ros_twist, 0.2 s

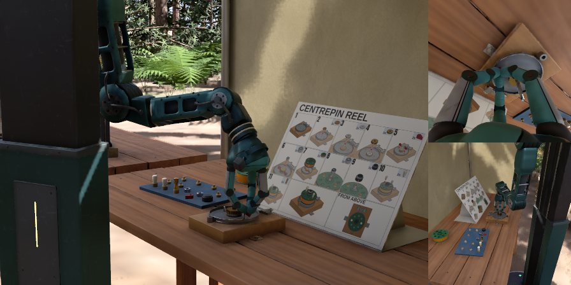R 88 -381 63, 1 -2 -100, 32 95 -1, 1, tips 0 -7 150, 8 5 149, -9 5 151. Base. Camera -1225 -934 477, 88 43 -18, 44 -90 1

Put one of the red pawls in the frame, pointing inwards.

twist: {linear: {x: 0.000, y: 0.000, z: 0.000}, angular: {x: 0.01, y: 0.01, z: 0.00}}
gripper: {position: 0.000}
thumb: {thumb_x: 0.000, thumb_y: 0.000, thumb_z: 0.000}
index: {index_x: 0.000, index_y: 0.000, index_z: 0.000}
middle: {middle_x: 0.000, middle_y: 0.000, middle_z: 0.000}
cmd_vel: {linear: {x: 0.000, y: 0.000}, angular: {z: 0.00}}
